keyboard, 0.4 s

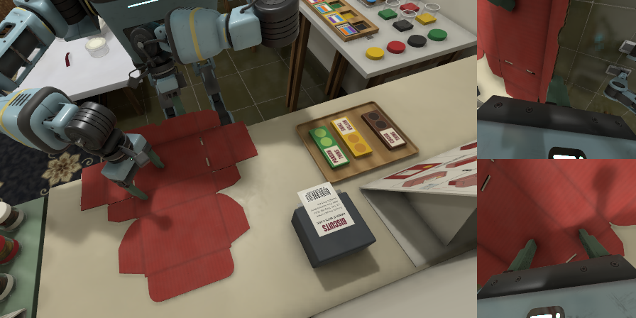R -272 551 300, 20 98 -6, -28 0 -96, 84. L -205 527 500, 19 92 -33, -28 38 88, 0. Base. Camera 568, -6 84 54, 100 8 0

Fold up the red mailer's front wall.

L> d18 f5 s56 i7 j3
